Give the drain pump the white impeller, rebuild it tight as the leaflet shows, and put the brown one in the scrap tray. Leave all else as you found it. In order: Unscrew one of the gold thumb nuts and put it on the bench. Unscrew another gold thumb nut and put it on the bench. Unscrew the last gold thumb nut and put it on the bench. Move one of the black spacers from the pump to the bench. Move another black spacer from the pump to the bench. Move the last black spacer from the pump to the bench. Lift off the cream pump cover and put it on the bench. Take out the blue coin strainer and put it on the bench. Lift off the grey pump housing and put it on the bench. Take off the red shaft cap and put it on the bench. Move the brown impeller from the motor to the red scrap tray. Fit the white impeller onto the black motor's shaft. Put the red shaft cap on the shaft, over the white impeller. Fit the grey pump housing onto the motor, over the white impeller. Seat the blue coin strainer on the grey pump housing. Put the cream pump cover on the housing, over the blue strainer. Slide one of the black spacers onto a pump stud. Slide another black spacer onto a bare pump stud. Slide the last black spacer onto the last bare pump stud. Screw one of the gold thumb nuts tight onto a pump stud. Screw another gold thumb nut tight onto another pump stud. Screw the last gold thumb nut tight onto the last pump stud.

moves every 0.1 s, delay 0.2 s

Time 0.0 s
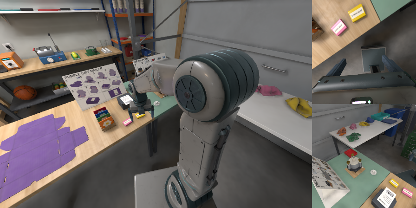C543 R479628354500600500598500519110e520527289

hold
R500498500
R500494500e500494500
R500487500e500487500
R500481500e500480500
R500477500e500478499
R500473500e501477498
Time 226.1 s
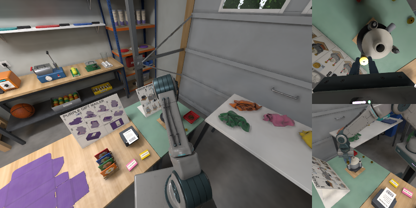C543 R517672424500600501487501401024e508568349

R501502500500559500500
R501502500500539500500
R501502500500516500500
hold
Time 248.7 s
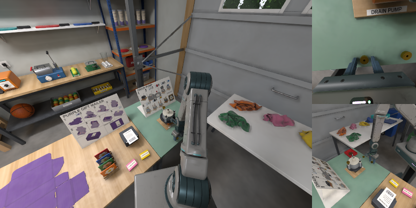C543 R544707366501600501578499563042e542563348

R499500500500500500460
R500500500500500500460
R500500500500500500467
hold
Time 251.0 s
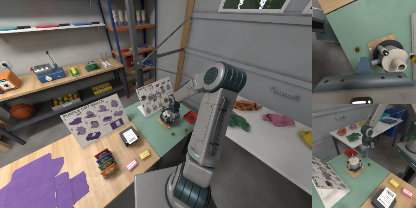C543 R531671383501600500459500591000e553547329

R500500500
R501505498500499500500
R503512496500497501540
R507526491500494501540
R511540488500491500523
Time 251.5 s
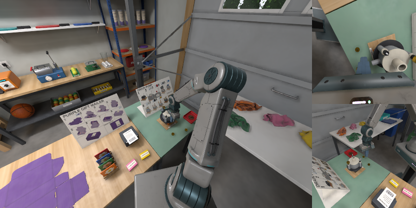C543 R531672383501600500458500591000e553548329

R511549485500489500500
R510550486500488500500
R508541488500490500500
R505529493501493500500
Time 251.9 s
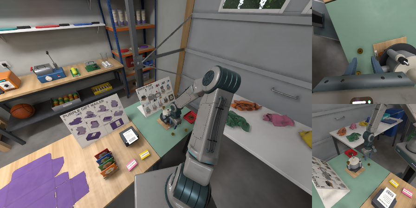C543 R534686378500600500448500586042e556554336

R503515497
hold
R500500500500500500500
hold
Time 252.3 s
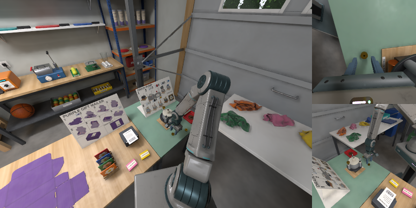C543 R537699375500600501439499580042e555561343

R500500500
R500502500
R500505500
R500510500
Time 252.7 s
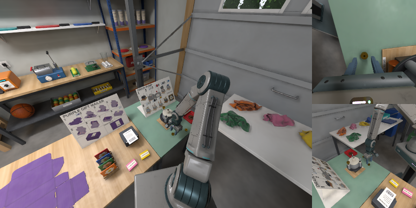C543 R537699375500600501439499580042e555561343

R499516501
R499518501
R499516500
R500510499
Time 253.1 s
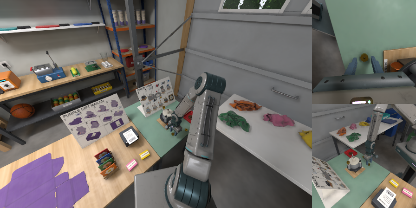C543 R537704375499600500439499579042e554564345

R500505500
hold
R500500500
R500500499500500499460
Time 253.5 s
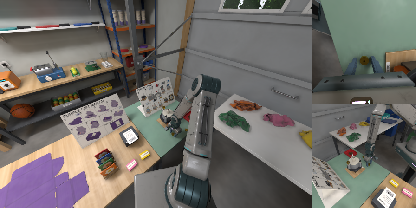C543 R537708375499600501439499580042e552567348

R500500500500500499460
R499500500500500500464
hold
hold
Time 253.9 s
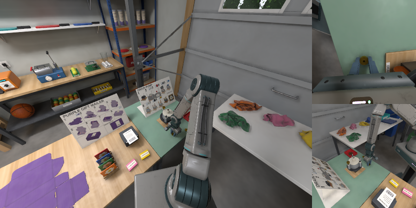C543 R537708375500600501439500579024e551567349

hold
R500496500
R500489500
R500475501500498500500
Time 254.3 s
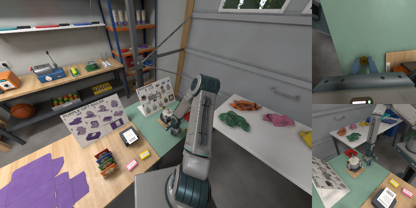C543 R537708375500600500439500580024e551567348

R499462503500496500500
R497453506500491500500
R494450508500486500500
R490451513500484500500
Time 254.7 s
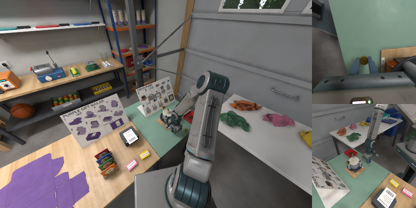C543 R536697376500600501437500577024e555561343

R487453517500484500500
R483457523500483500500
R479461527500483500500
R476470531500484501500
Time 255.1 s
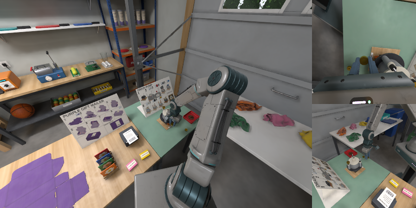C543 R532677381500600501421500561024e559552332

R475479531500485501500
R481492525500489500500
R488501516500493500500
R495504507500497500500
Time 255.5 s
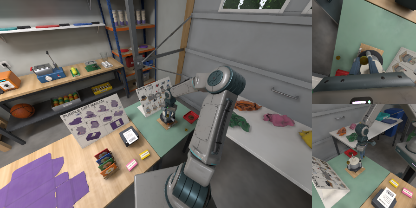C543 R523666393500600500409499542024e559553333

hold
R500500500
hold
hold
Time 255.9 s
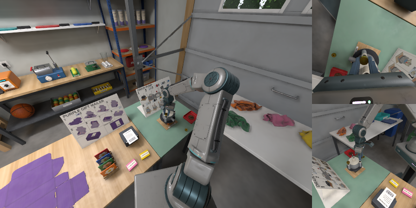C543 R521667396500600500408500538024e557556337

R500501501
R501503502
R501504503
R502504504
R502504505
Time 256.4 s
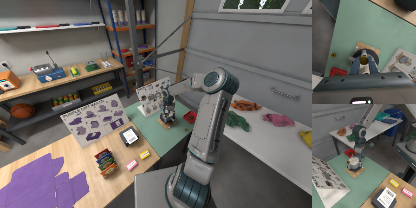C543 R521667397500600500408500538024e558556337

R501505504
R501505502
R500505500
R500506499
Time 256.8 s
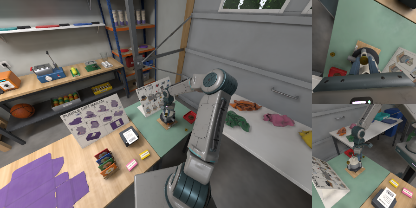C543 R521669398500600500408500538024e558558339

R500506499
R500506500
R500506500
R500505500
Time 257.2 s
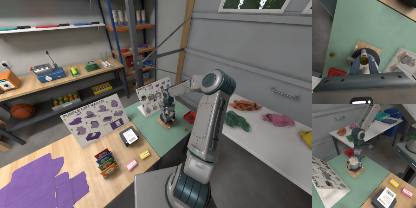C543 R521672398500600500408500538024e558559340

R500500500
hold
hold
hold
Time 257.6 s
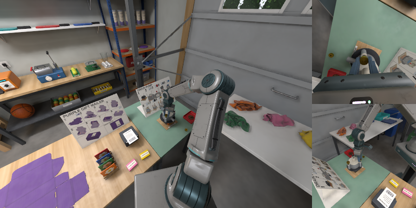C543 R521673399500600500408500538024e558560340

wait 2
R500500500500524500500
R500500500500549500500
R500500500500563500500
R500500500499564500500
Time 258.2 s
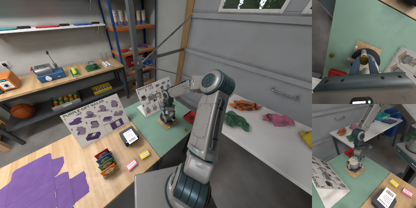C543 R521673399500600500412500548024e556559340

R500501500499564500500
R500501500499564500500
R500501500499563500500
R500501500499563500500
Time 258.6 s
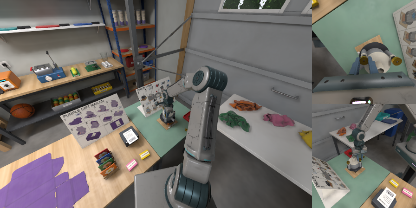C543 R521672399500600501482499598024e546554339

R500501500499564500500
R500501500499564501500
R500501500500564501500
R500501500500564500500
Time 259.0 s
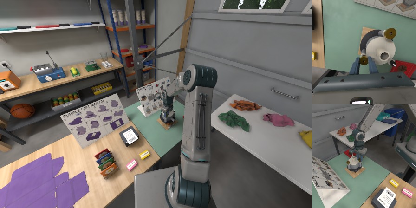C543 R521672399500600501565499576024e537552339

R500501500499564500500
R500501500499563501500
R500502500500563501500
R500502500500563500500e481501499
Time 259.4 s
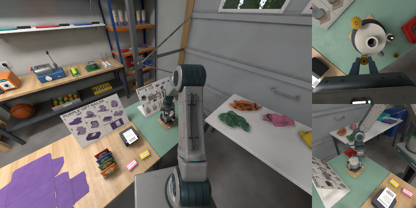C543 R521672399500600501600500496024e527551338

R501502500500564500500
R501502500500564500500
R501502500500564500500
R501502500500564500500
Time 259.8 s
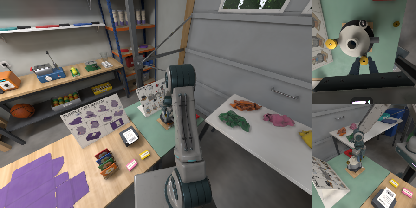C543 R521672399500600500560500420024e519551337

R501502500500564500500
R501502500500563500500
R501502500500563500500
R501502500500560500500
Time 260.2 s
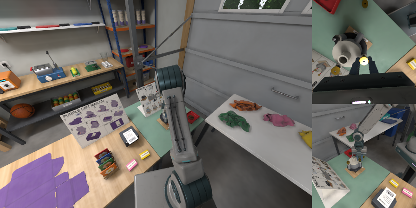C543 R521672399500600500474500403024e509553337

R501502500500539500500
R501502500500516500500
hold
hold
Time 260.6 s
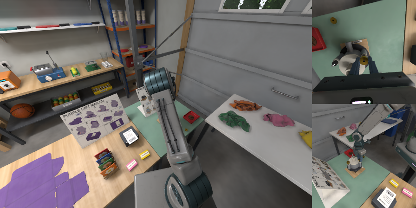C543 R521672399500600500414500449024e501555336

R500500500500500500500
hold
hold
hold
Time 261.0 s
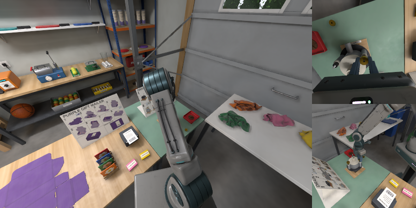C543 R521672399500600500413500452024e501555336

R500500500500499500510
hold
R500500500500500500500
hold
R500500500500498500500
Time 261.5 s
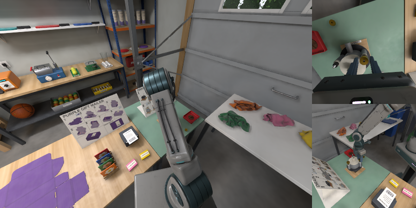C543 R521672399500600501413500451034e501555336

R501501500500479500500
R501502500500456500500
R501501499500441500500
R500500499500437500500
R500500500500436500500
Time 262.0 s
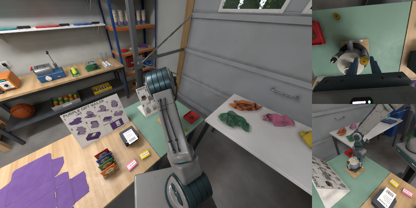C543 R521673399500600501430501428034e504555337

R500500500500436500500
R500499500500436500500
R500499500500436500500
R500500500500436500500
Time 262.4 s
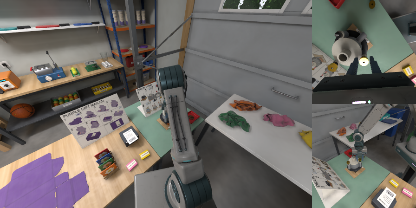C543 R521673398500600501512501401034e513552337

R500500500500437500500
R500500500500437500500
R500500500500436500500
R500500500500436500500
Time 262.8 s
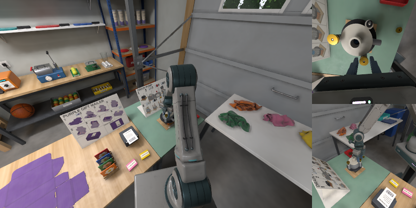C543 R521673398500600501585500447034e522551338

R500500500500437500500
R500499500500437500500
R500500500501436500500
R500500500501436500500
